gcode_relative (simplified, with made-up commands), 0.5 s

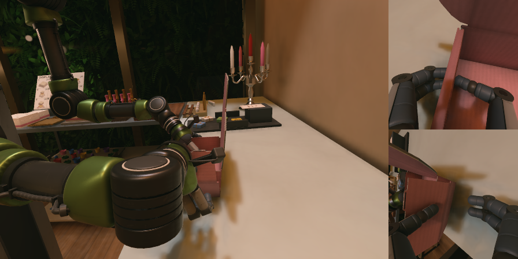R 561 -163 81, 28 64 -72, 23 -77 -60, 49, tips 0 -34 130, 12 32 131, -12 33 131. L 586 134 17, 70 7 -71, 5 -100 -5, 8, tips 0 10 124, 12 -14 128, -12 -15 129. Base. Camera 579 -550 331, -4 95 -31, 100 2 -8

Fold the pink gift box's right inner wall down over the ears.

T1 G91 G1 X1.2 Y58.6 Z-5.5 A3.1 B-0.5 C1.2 S49.6
T2 G91 G1 X0.0 Y0.0 Z0.0 A0.0 B0.0 C0.0 S6.0
